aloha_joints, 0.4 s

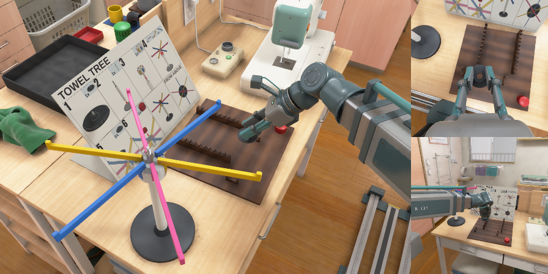R joints 38 82 21 22 36 -63 113, 577 -266 149, 60 19 -78, 30 -95 0, 25. Torso joints 706. Camera 360 331 808, 33 -58 -74, -87 -50 0
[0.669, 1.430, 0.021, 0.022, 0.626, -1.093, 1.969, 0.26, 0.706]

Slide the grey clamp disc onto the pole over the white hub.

[0.566, 1.633, 0.044, 0.044, 0.578, -1.242, 2.118, 0.00, 0.706]
